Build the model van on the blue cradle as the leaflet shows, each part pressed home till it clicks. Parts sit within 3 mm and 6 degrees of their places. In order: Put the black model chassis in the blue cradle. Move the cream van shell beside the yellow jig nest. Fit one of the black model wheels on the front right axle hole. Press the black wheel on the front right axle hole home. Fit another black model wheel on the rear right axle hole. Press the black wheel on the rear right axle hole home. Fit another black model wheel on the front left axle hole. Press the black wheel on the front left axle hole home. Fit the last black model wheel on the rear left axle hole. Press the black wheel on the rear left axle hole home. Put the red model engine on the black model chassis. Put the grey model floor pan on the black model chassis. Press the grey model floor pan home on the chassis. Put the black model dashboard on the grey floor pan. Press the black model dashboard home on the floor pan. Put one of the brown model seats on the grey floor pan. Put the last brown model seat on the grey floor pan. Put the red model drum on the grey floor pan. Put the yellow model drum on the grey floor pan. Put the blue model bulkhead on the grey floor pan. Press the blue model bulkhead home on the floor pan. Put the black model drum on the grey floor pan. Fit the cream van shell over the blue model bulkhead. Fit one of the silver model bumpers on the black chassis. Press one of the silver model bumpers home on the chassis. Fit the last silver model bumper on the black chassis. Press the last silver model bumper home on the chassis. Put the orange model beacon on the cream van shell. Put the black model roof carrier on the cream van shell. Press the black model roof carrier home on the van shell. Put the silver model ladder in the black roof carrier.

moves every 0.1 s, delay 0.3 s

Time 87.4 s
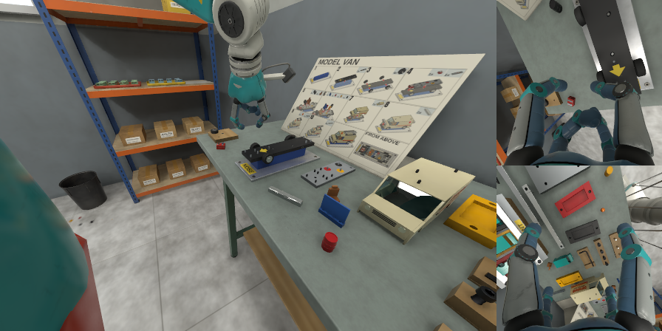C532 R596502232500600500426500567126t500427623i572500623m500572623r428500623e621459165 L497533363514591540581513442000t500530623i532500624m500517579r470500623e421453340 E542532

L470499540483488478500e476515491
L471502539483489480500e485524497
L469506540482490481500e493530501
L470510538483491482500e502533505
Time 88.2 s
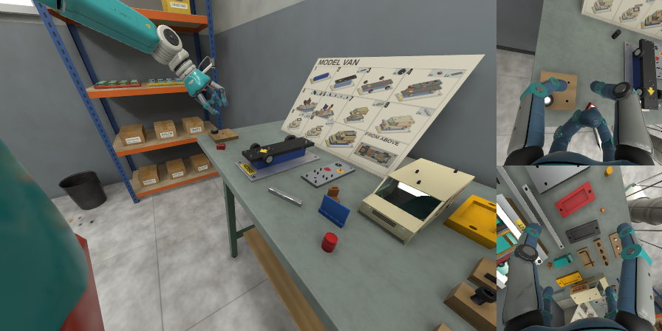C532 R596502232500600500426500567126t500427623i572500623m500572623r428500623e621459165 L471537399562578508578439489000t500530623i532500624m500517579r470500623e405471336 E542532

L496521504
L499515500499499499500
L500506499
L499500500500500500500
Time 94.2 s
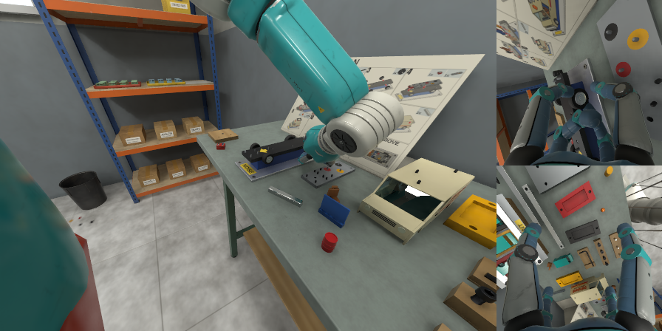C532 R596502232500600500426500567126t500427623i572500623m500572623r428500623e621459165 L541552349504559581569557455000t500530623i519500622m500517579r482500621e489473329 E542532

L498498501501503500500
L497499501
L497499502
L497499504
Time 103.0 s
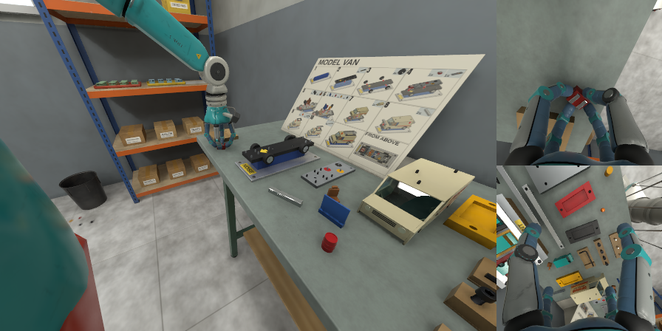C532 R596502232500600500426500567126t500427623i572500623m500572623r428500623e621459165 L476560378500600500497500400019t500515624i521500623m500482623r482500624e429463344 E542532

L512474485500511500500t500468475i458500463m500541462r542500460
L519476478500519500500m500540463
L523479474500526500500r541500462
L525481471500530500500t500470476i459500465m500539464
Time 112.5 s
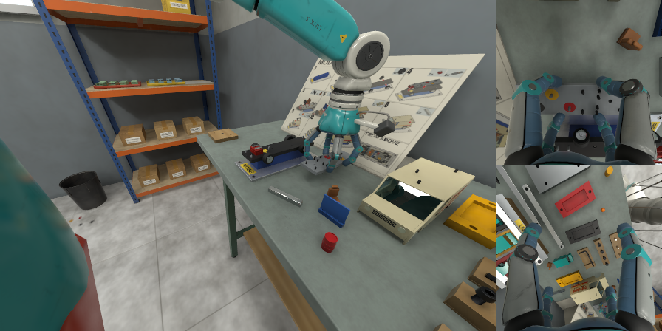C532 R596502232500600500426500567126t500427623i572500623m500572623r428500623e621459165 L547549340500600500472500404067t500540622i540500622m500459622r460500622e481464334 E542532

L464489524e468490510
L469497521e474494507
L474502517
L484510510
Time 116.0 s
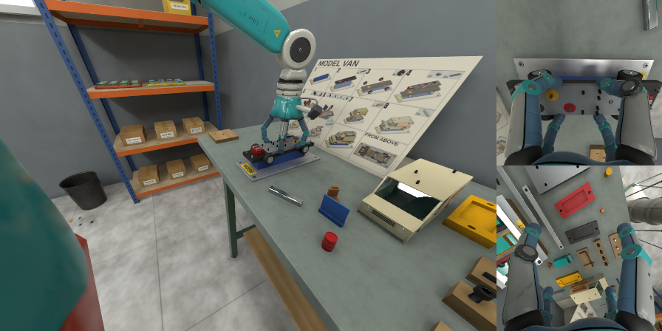C532 R596502232500600500426500567126t500427623i572500623m500572623r428500623e622460166 L523550356500600501472501404067t500540622i540500622m500459622r459500622e462462343 E542532

Lt500502500i502500500m500498500r498500500
Lt500504500i504500500m500496500r496500500
Lt500505501i505500501m500495501r495500501
Li505500501r495500501
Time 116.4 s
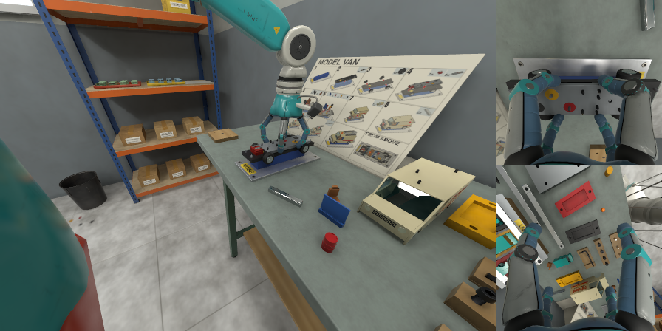C532 R596502232500600500426500567126t500427623i572500623m500572623r428500623e621459165 L523549355499600500472500404074t500543622i543500622m500456622r456500622e461461342 E542532

L499497500t500501501i502500501m500499501r498500501
L499493500r501500500
L500489500t500499500m500501500r501500500
L500488499
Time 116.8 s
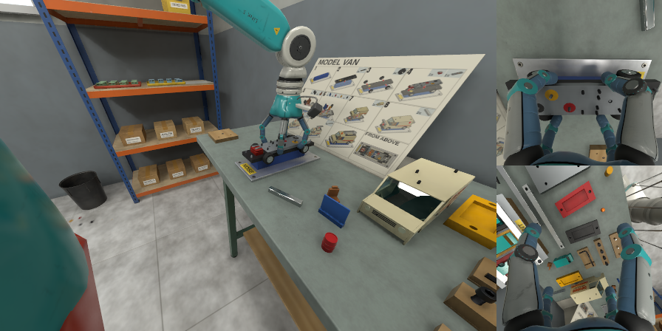C532 R596502232500600500426500567126t500427623i572500623m500572623r428500623e621459165 L523549355499600500472500404084t500548623i548500623m500451623r451500623e461462342 E542532

L500488499
L501492501
L503497502
L503499501
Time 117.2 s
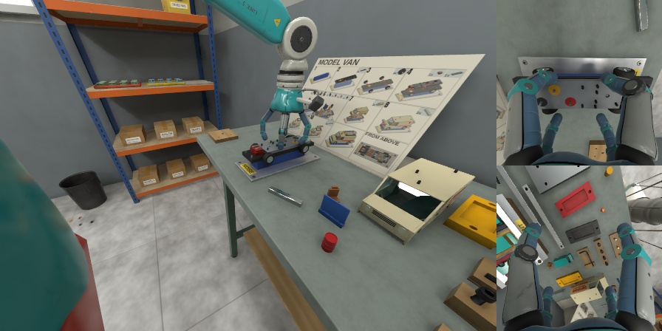C532 R596502232500600500426500567126t500427623i572500623m500572623r428500623e621459165 L523545355499600500472500404082t500547623i548500623m500452623r452500623e460459342 E542532

L501499500
L499499500500500499500
hold
hold
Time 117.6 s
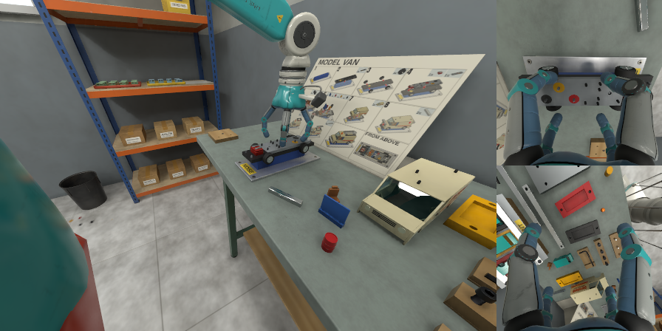C532 R596502232500600500426500567126t500427623i572500623m500572623r428500623e621459165 L524544356499600500472500404082t500547623i548500623m500452623r452500623e461459342 E542532

Lt500496500i496500500m500504500r504500500
Lt500488500i488500500m500512500r512500500
Li488500500r512500500
Lt500488500i488500500m500512500r512500500
L500498499t500498500i495500500m500505500r505500500
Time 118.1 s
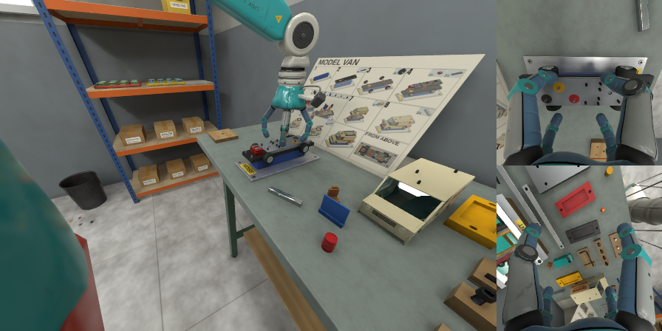C532 R596502232500600500426500567126t500427623i572500623m500572623r428500623e621459165 L524544356500600500472500404077t500545623i546500623m500454623r454500623e460460342 E542532

Lt500489497i486500496m500515496r515500496
Lt500496500i497500500m500504500r503500500
Lt500496499i495500499m500505499r505500499
Lt500486495i480500492m500520492r520500492
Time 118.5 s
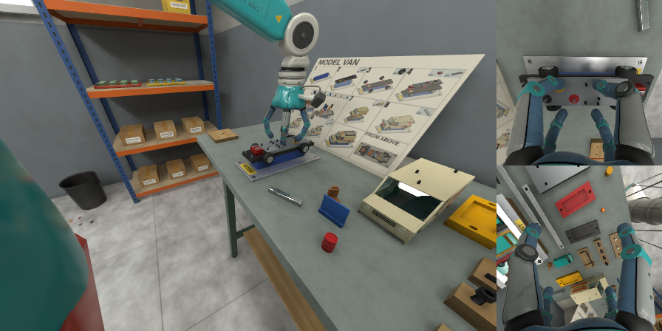C532 R596502232500600500426500567126t500427623i572500623m500572623r428500623e621459165 L524544356500600500472500404054t500534623i534500623m500466623r466500623e460459342 E542532

Lt500500501i500500501m500500501r500500501
Lt500495499i493500498m500508498r508500498
Lt500507503i510500504m500489504r490500504
Lm500492502
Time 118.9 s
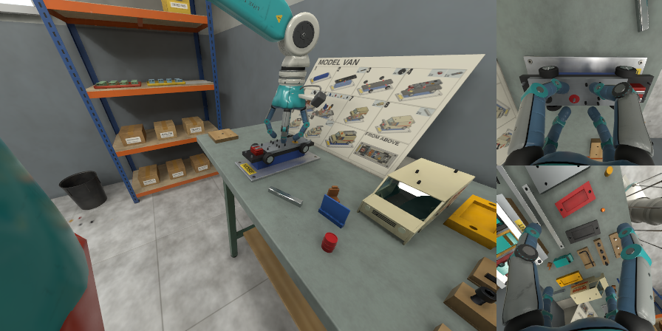C532 R596502232500600500426500567126t500427623i572500623m500572623r428500623e621459165 L524544356500600500472500404027t500521620i519500619m500481619r481500619e460459342 E542532

hold
hold
Lt500501500
hold
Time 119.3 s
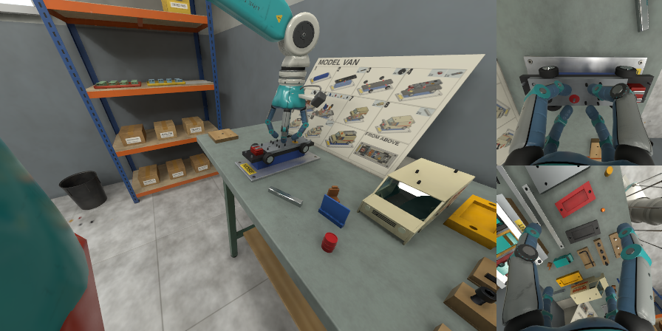C532 R596502232500600500426500567126t500427623i572500623m500572623r428500623e621459165 L524544356500600500472500404040t500527623i527500623m500474623r474500623e460459342 E542532

hold
L499502499
L499504500
L499505500
L500505499
L500505499
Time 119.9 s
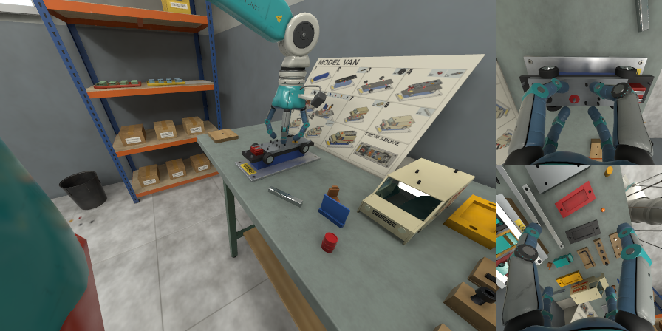C532 R596502232500600500426500567126t500427623i572500623m500572623r428500623e621459165 L524545356500600500472500404044t500528623i528500623m500472623r472500623e461460342 E542532

L500505500e504501499
L499508500
L499510500
L499513500
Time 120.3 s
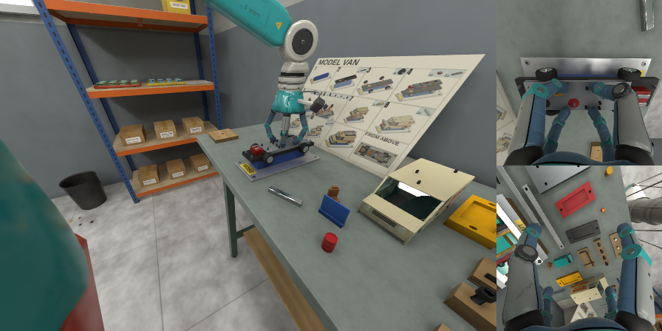C532 R596502232500600500426500567126t500427623i572500623m500572623r428500623e621459165 L524547356500600500472500404043t500528623i528500623m500472623r472500623e461461342 E542532

L500514499i501500501
L499515499i500500501
L499514499t500496499i495500499m500506499r505500499
L499507499t500493498i489500497m500511497r511500497
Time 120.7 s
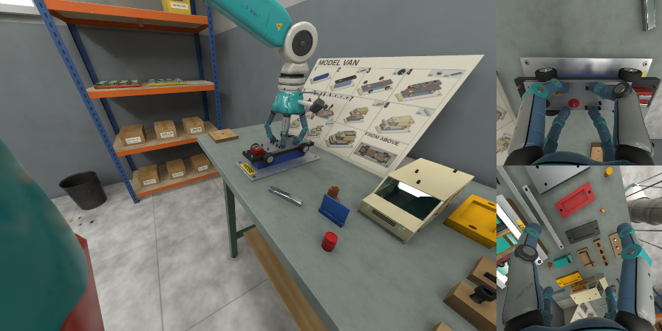C532 R596502232500600500426500567126t500427623i572500623m500572623r428500623e622459166 L525547357500600500472500404043t500529623i528500622m500472622r471500622e462461342 E542532

L499500499t500490497i485500495m500515495r515500495
L499496500r512500496
L500492500t500497500i498500500m500503500r503500500
Lt500500501i503500502
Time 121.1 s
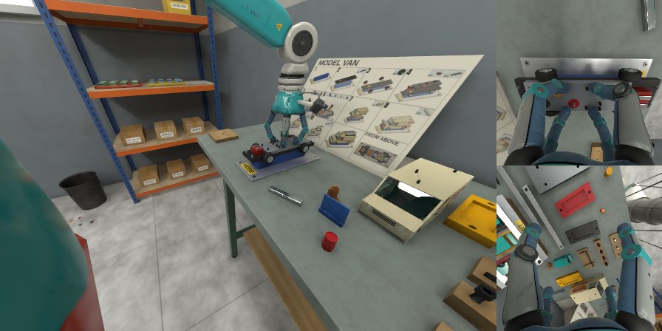C532 R596502232500600500426500567126t500427623i572500623m500572623r428500623e621459165 L524547356500600500472500404035t500526622i523500621m500477621r477500621e461461342 E542532

Lt500509503i514500505m500489504r491500503
Lm500489503
Li509500502r492500502
R499497499t500504500i496500500m500496500r504500500 L499496499m500497500
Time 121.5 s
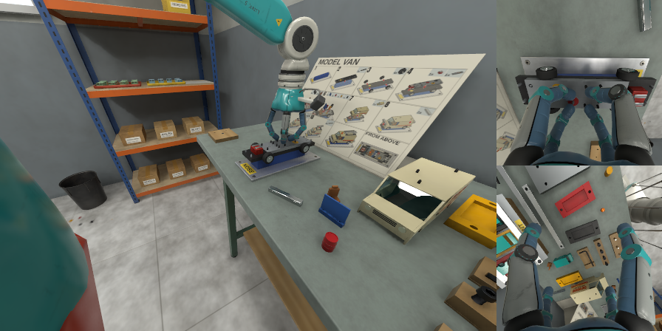C532 R596501232500600500426500567126t500427623i572500623m500572623r428500623e621459165 L524546356500600500472500404026t500521621i518500620m500481621r481500621e461460342 E542532

R501486498500498500500t500512500i488500500m500488500r512500500 L498486498500499500500m500499500
R504473498501497499500t500512500 L495476495
R511465495501495498500t500510499i490500499m500490499r510500499 L487469487500498500500
R520462490501493498500t500506499i490500499m500490499r510500499 L479466479500496500500
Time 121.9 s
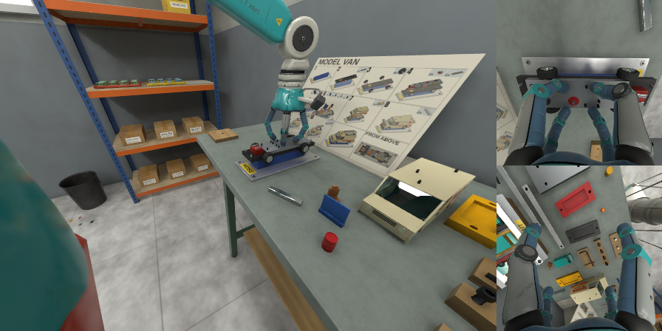C532 R596501232500600500425500567126t500430623i570500624m500570624r430500624e621458165 L524545356500600500472500404044t500529623i528500623m500472623r472500623e460458342 E542532

R535466486501491497500t500505500i489500500m500489500r511500500 L473463473500494500500
R548473482501489497500t500505500i488500500m500488500r512500500e492486473 L469462469500493500500e465468493
R555483479501487496500t500506500i487500500m500487500r513500500e490489470 L467463467500492500500e465472492
R558491478502485495500t500507500i488500500m500488500r512500500e492497474 L468465467500492501500e466478491
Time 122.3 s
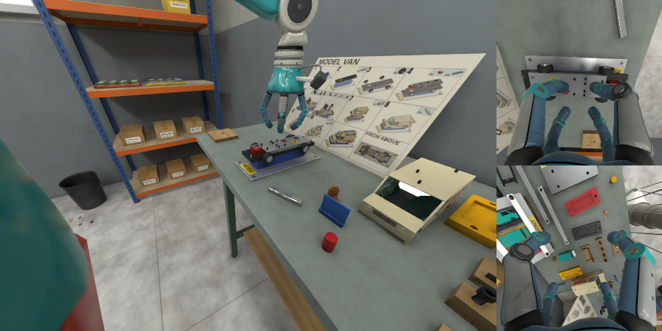C532 R603486229503600501420501560098t500443623i555500623m500555623r445500623e619453160 L518532350500600500477500403044t500529623i529500623m500472623r471500623e450448341 E542532

R560497478502484494500t500508500i495500500m500495500r505500500e494502479 L471469471499493501500e469483491
R560498479501484494500t500509500i496500500m500496500r504500500e495502484 L475473475499495500500e472486491
R560499479501484494500t500509500 L478476478500496500500
R560500479500483493500t500502500i491500499m500491499r509500499 L481479481500497501500
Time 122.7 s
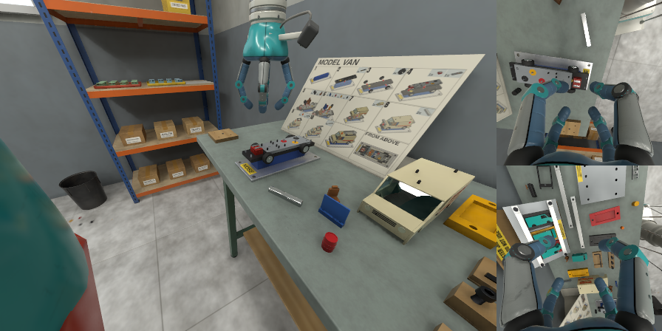C532 R628480220508600504410505542077t500451623i541500623m500541623r459500623e616451149 L504516336500600501488501401044t500529623i529500623m500472623r471500623e434437338 E542532

R560502479500482492500t500512498i478500494m500478494r522500494 L485483485499498501500
R558507480500482493500t500504499i495500499m500495499r505500499 L489487489499498500500
R553520482500483493500t500501500i507500501m500507501r493500501 L494493494500499500500
R548534485499483492500
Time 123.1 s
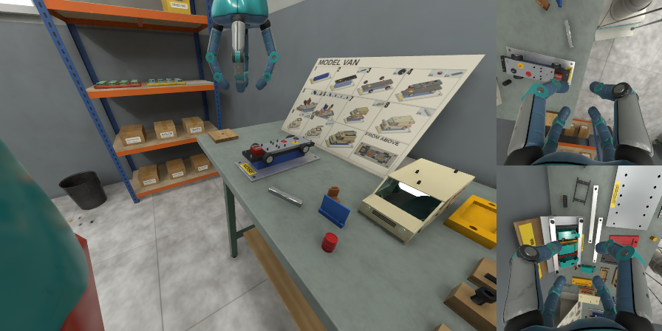C532 R655480211515599508403513519062t500459623i535500623m500535623r465500623e615452146 L495507327500600501494501400044t500529623i529500623m500472623r471500623e425434334 E542532

R539546488499484492500t500498501 L500499499
R529554491499484492500
R520559493499485492500
R515561495498486493500
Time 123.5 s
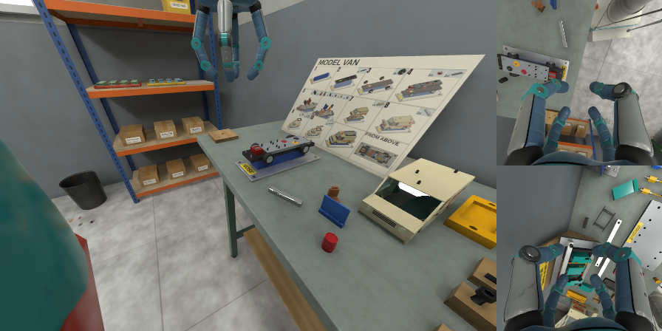C532 R677491203522597512403523494060t500462623i536500623m500536623r464500623e616458146 L493505325500600500495500400044t500529623i529500623m500472623r471500623e423434334 E542532

R511560497498488494500
R508557498499489494500
R504551498499491495500
R502545498499493496500
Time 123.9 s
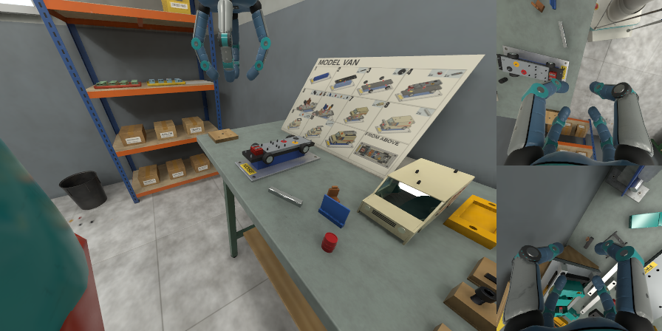C532 R686518200528595515409531472062t500462623i537500623m500537623r463500623e617467144 L493505325500600500495500400044t500529623i529500623m500472623r471500623e423434334 E542532

R501539499499495497500
R500533500499496498500e501511504
R500526500500497499500
R500519500500499499500
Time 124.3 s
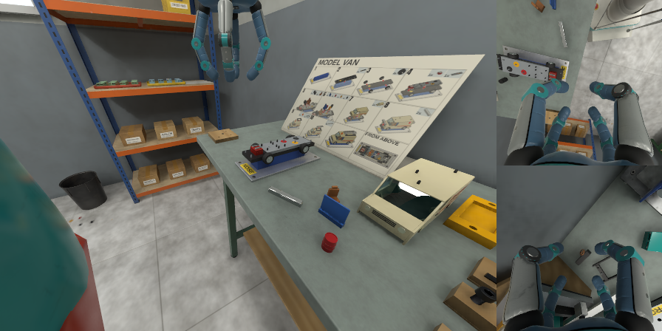C532 R688540199532593517416536460062t500462623i537500623m500538623r463500623e617475144 L493505325500600500495500400044t500529623i529500623m500472623r471500623e423434334 E542532

R499511499
hold
R500498499
hold
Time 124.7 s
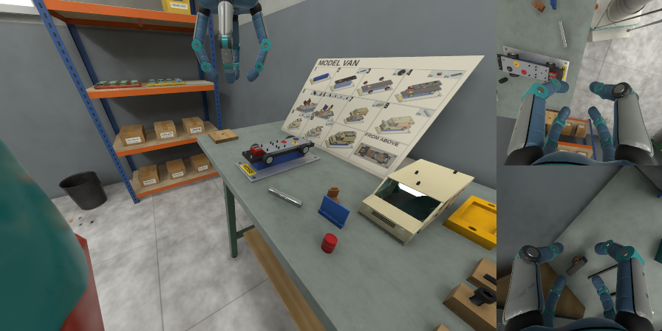C532 R688551200533593517418537457062t500462623i537500623m500538623r463500623e618479146 L493505325500600500495500400044t500529623i529500623m500472623r471500623e423434334 E542532

Rt500498500i491500500m500491500r490500500
Ri492500503m500492503r482500501
Ri492500502m500485498
Ri490500501m500481494r490500500
Ri487500499m500481493
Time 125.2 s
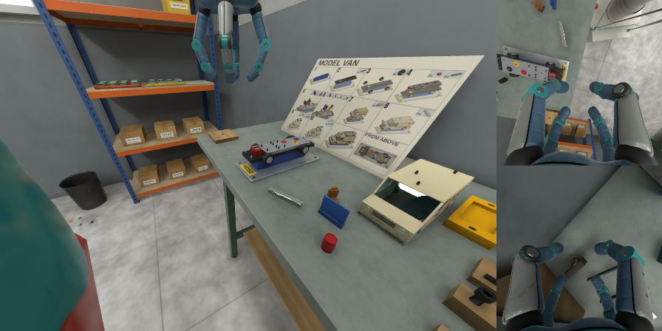C532 R688551199533593517418537457059t500461623i534500623m500534623r458500623e618479146 L493505325500600500495500400044t500529623i529500623m500472623r471500623e423434334 E542532

Ri487500498m500483491
Rm500484490
Ri495500499m500485489r499500500
Rm500486488
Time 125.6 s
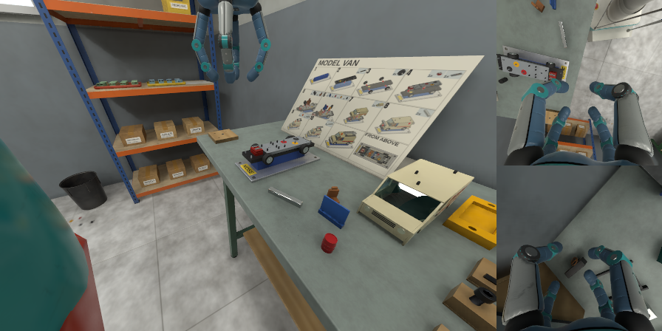C532 R688551199533593517418537457041t500460623i522500624m500514618r445500623e618479146 L493505325500600500495500400044t500529623i529500623m500472623r471500623e423434334 E542532

Rm500487487
Rm500489486
Rm500490486
Rm500491485
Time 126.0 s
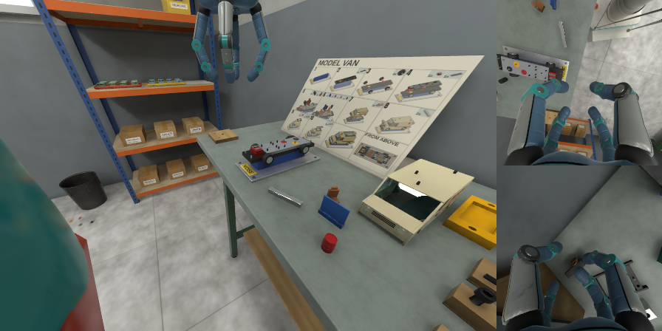C532 R688551199533593517418537457023t500460623i515500623m500496605r444500623e618479146 L493505325500600500495500400044t500529623i529500623m500472623r471500623e423434334 E542532

Rm500494487
R498503498500499500500m500498490
R496507497m500500493
R496510499
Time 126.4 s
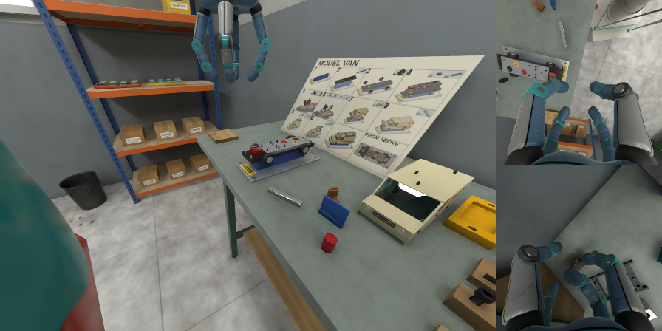C532 R688551199533593517418537457010t500460623i515500623m500484588r444500623e618479146 L493505325500600500495500400044t500529623i529500623m500472623r471500623e423434334 E542532

R498510502
R497509504
R497507505
R497507504
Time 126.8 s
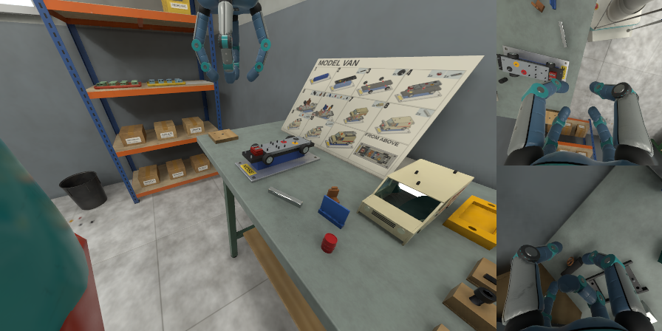C532 R687555199533593518418537456010t500460623i515500623m500483579r444500623e617481146 L493505325500600500495500400044t500529623i529500623m500472623r471500623e423434334 E542532

R499507501
R499507500
R499505500
R499502500
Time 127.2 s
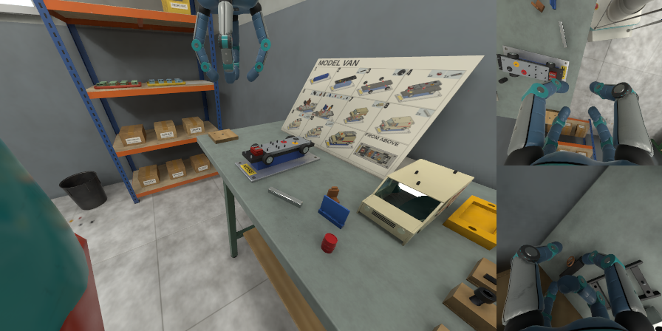C532 R686559201533593518418537456010t500460623i515500623m500483579r444500623e618483147 L493505325500600500495500400044t500529623i529500623m500472623r471500623e423434334 E542532

R500500499
hold
hold
Ri491500500r510500500
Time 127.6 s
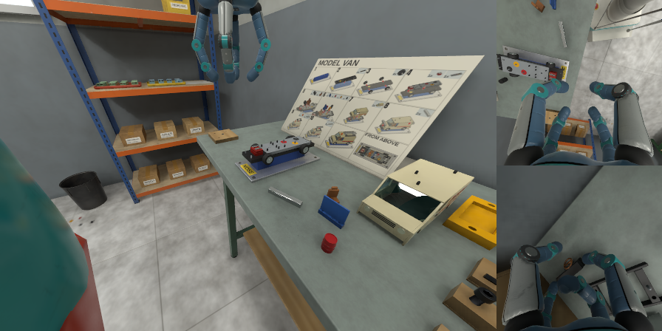C532 R686561201533593518418537456010t500460623i515500623m500483579r444500623e618484147 L493505325500600500495500400044t500529623i529500623m500472623r471500623e423434334 E542532

Ri483500490r520500500
Ri482500490r508500504
Ri483500489r519500499
Ri484500488
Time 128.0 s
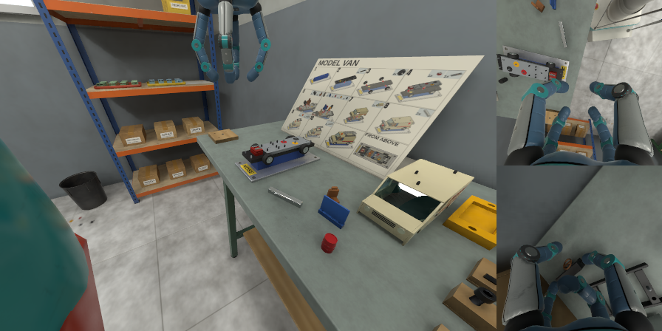C532 R686561201533593518418537456010t500460623i511500623m500483579r449500624e618484147 L493505325500600500495500400044t500529623i529500623m500472623r471500623e423434334 E542532

Ri484500488
hold
hold
Ri485500489
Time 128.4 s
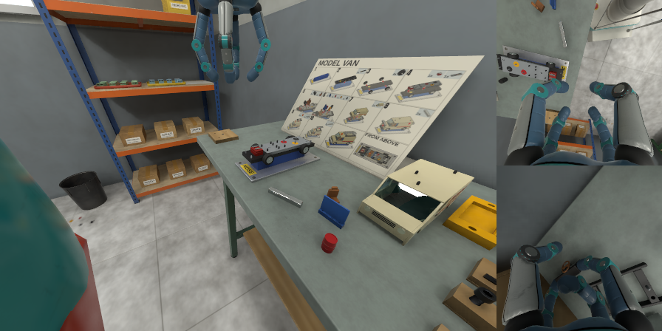C532 R686561201533593518418537456010t500460623i505500619m500483579r449500625e618484147 L493505325500600500495500400044t500529623i529500623m500472623r471500623e423434334 E542532

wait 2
R503488493
R506476487
R504462489
R500452496
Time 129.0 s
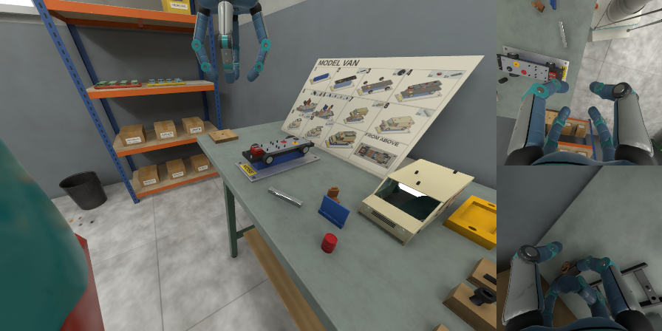C532 R686561201533593518418537456010t500460623i504500618m500483579r449500625e618483147 L493505325500600500495500400044t500529623i529500623m500472623r471500623e423434334 E542532

R496443500
R492438503
R485437505
R477439508
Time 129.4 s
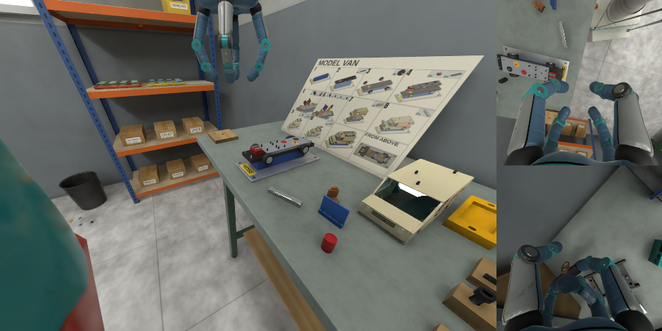C532 R687544197533593518418538456010t500460623i504500618m500483579r449500625e616473142 L493505325500600500495500400044t500529623i529500623m500472623r471500623e423434334 E542532

R466448512
R456459516
R449475519
R446490521
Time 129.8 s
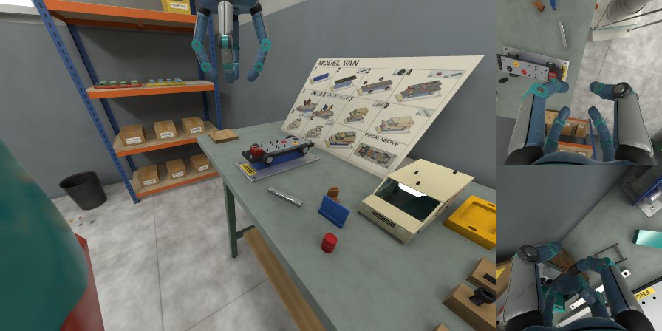C532 R679517201534593517418538457010t500460623i504500618m500483579r449500625e613461137 L493505325500600500495500400044t500529623i529500623m500472623r471500623e423434334 E542532

R449498520
R455502517
R462506514
R469509512
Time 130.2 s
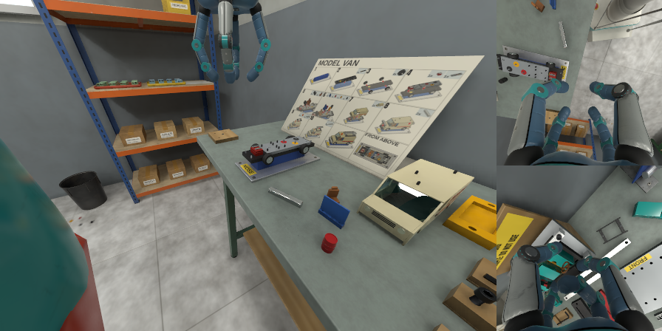C532 R657509209534593517418538456010t500460623i504500618m500483579r449500625e610456134 L493505325500600500495500400044t500529623i529500623m500472623r471500623e424434334 E542532

R479512509
R487513505
R494508502
hold
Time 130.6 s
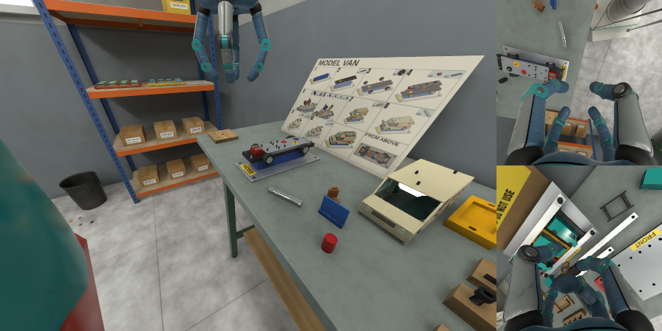C532 R642512216534593518418538457010t500460623i504500618m500483579r449500625e611458135 L493505325500600500495500400044t500529623i529500623m500472623r471500623e424434334 E542532

R499499500
hold
hold
B495500504
